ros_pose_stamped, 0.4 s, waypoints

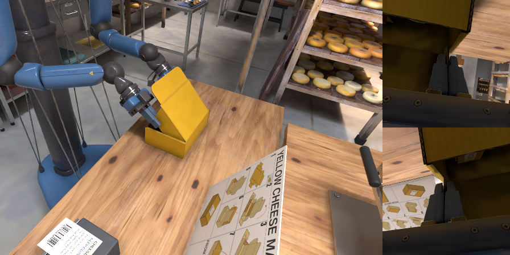R 488 -98 112, 80 -6 -59, 9 100 2, 6. L 504 120 114, 81 -5 -59, 5 100 -2, 6. Base. Camera 770 -690 643, -20 75 -63, 93 36 13
right_pose: {position: {x: 0.4877, y: -0.0978, z: 0.1119}, orientation: {x: 0.046, y: 0.891, z: -0.012, w: 0.452}}
right_gripper: {position: 0.0060}
left_pose: {position: {x: 0.5044, y: 0.1199, z: 0.1144}, orientation: {x: 0.018, y: 0.891, z: -0.020, w: 0.454}}
left_gripper: {position: 0.0062}
base: {forward: 0.0000, left: 0.0000, turn_left: 0.000}

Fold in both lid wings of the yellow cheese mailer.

right_pose: {position: {x: 0.4881, y: -0.0973, z: 0.1119}, orientation: {x: 0.046, y: 0.891, z: -0.012, w: 0.452}}
right_gripper: {position: 0.0005}
left_pose: {position: {x: 0.5043, y: 0.1200, z: 0.1123}, orientation: {x: 0.018, y: 0.891, z: -0.020, w: 0.454}}
left_gripper: {position: 0.0182}
